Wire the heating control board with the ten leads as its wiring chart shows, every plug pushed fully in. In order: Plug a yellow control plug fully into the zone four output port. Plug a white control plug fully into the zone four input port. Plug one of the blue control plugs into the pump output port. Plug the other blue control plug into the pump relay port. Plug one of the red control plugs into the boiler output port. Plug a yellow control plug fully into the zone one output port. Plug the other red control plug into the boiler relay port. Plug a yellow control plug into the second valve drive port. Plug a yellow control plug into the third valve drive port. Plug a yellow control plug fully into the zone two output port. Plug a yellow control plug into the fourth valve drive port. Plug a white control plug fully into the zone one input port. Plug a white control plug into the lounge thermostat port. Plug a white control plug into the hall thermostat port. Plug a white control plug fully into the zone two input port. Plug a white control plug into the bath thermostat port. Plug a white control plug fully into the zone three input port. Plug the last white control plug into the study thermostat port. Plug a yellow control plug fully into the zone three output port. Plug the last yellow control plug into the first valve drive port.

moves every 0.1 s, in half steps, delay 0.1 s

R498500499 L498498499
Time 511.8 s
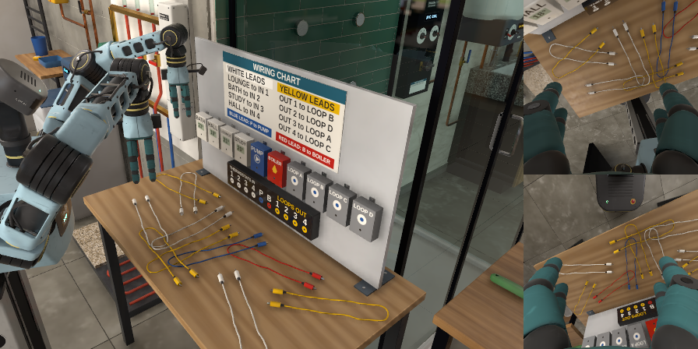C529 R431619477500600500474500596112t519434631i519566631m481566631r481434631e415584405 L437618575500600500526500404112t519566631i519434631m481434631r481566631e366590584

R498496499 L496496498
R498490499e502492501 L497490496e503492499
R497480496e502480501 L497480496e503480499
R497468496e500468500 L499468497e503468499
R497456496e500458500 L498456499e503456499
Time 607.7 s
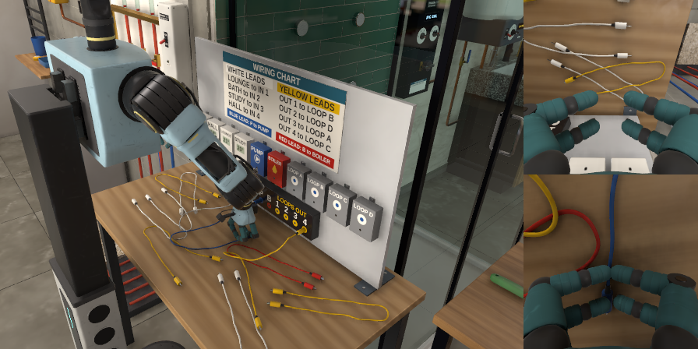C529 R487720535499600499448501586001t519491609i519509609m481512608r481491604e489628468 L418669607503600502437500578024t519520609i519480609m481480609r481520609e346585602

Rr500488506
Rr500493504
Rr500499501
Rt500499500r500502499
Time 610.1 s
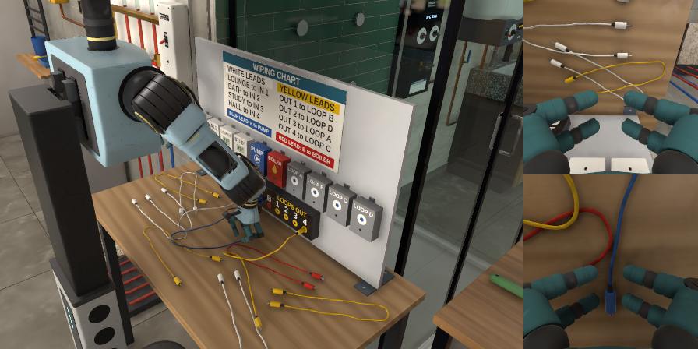C529 R489719533489599493441500581024t519480609i519520609m481520609r481480609e490627470 L418669607503600502437500578024t519520609i519480609m481480609r481520609e346585602

hold
hold
R500504497
Rm500500501
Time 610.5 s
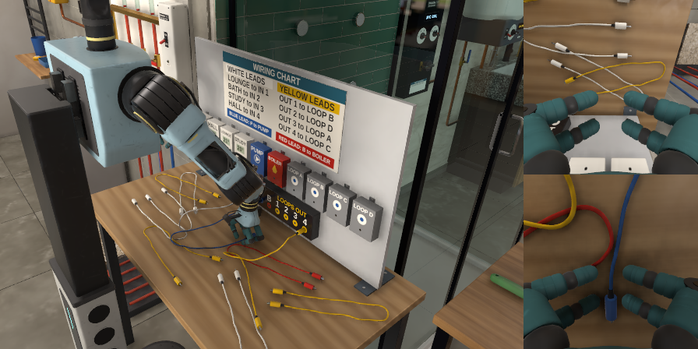C529 R489721533490599493441500581024t519480609i519520609m481520608r481480608e488627471 L418669607503600502437500578024t519520609i519480609m481480609r481520609e346585602

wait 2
Rt500505500i500495500m500496501r500504501
hold
Rt500505500i500495500m500496501r500504501
Rt500505500i500495500m500496501r500504501
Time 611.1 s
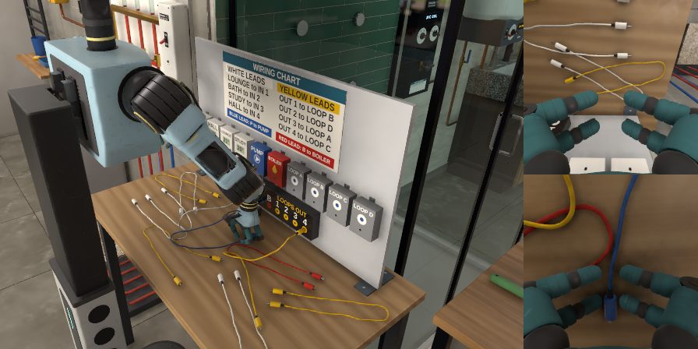C529 R489721533490599493441499581016t519484609i519516609m481517608r481483608e488627471 L418669607503600502437500578024t519520609i519480609m481480609r481520609e346585602

Rt500505500i500495500m500496501r500504501
Rt500505500i500495500m500496501r500504501
Rt500505500i500495500m500501501r500499501
Rt500505500i500495500
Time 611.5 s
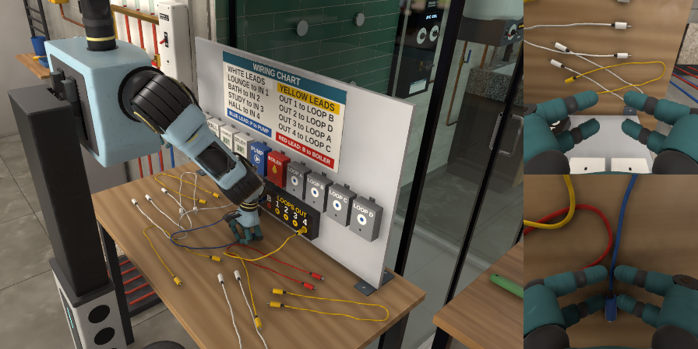C529 R489721533490599493441499581005t519490609i519511609m481513609r481487608e488627471 L418669607503600502437500578024t519520609i519480609m481480609r481520609e346585602

Rt500505500i500495500
Rt500501499i500499499m500499500r500501500
Rt500504496i500492494m500491496r500509496
Rt500509491i500485486m500484489r500516489
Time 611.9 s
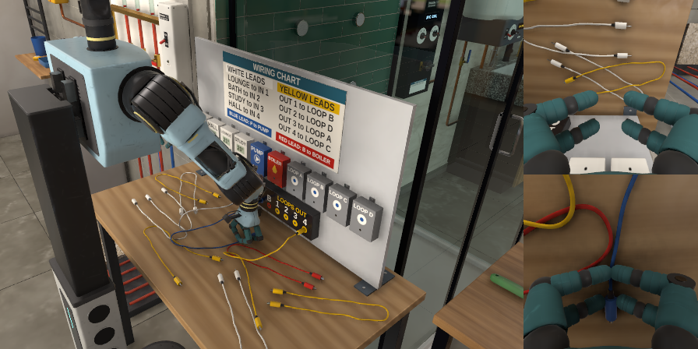C529 R489721533490599493441499581000t519494609i519507609m481513608r481486608e488627471 L418669607503600502437500578024t519520609i519480609m481480609r481520609e346585602

Rt500512489i500482482m500480484r500520484
hold
Ri500484484
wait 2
R500488497502500494500
